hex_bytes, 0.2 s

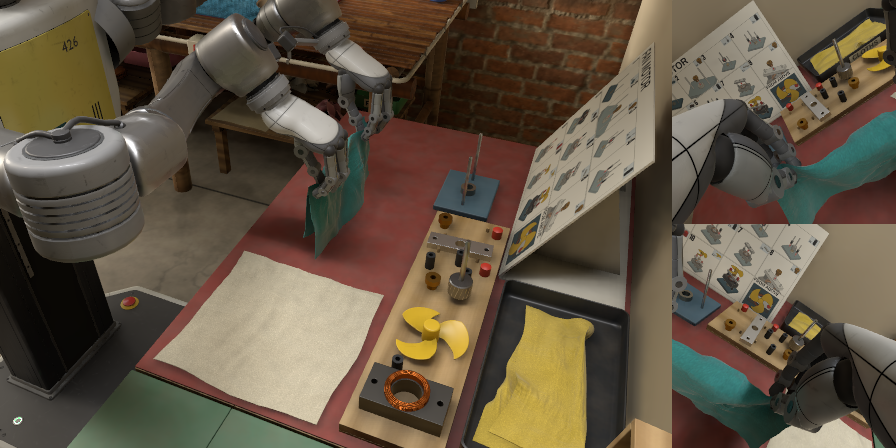R -18 525 754, 5 100 5, 92 -2 -39, 0, tips 18 49 132, 25 60 135, 6 57 134, -11 54 131. L 49 525 912, 1 100 -7, -92 3 40, 0, tips 19 -51 132, 28 -61 135, 7 -61 135, -11 -55 132. Base. Camera 677, 0 63 78, 100 -1 0

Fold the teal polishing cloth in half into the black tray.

7A98557018068017E4FFF80080080080080080080080080080080080087B7A17067FE80682BFFF800800800800800800800800800800800800800800800
